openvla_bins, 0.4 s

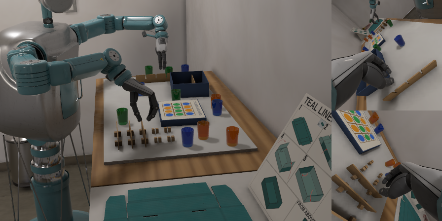R -73 23 1436, 7 100 5, 99 -8 12, 14, tips 15 32 125, 21 61 125, 4 61 125. L -22 -219 2095, 3 94 34, -14 -33 93, 14, tips 15 -32 124, 21 -61 125, 4 -61 125. Base. Camera 613, -3 -94 -34

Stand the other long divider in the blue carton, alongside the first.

128 128 128 128 128 128 38 128 128 128 128 128 128 128 128 128 128 128 128 128 128 128 36 128 128 128 128 128 128 128 128 128 121 152 127
